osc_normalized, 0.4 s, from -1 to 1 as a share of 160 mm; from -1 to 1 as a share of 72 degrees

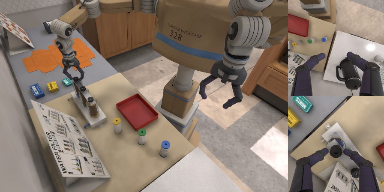R 414 -517 176, 0 0 -100, -50 87 0, 37, tips 0 -27 146, 0 27 147. L 406 237 464, 0 0 -100, -1 100 0, 54, tips 0 35 146, 0 -35 147. Base. Camera 871 255 888, -58 -37 -72, -56 82 4

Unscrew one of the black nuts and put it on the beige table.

[0.001, -0.002, 0.002, 0.000, 0.002, -0.646, 0.41, 0.000, 0.000, 0.000, 0.000, 0.000, 0.000, 0.000, 0.000, 0.000, 0.000, 0.000, 0.000, 0.15, 0.000, 0.000, 0.000, 0.000, 0.000, 0.000, 0.000, 0.000, 0.000]
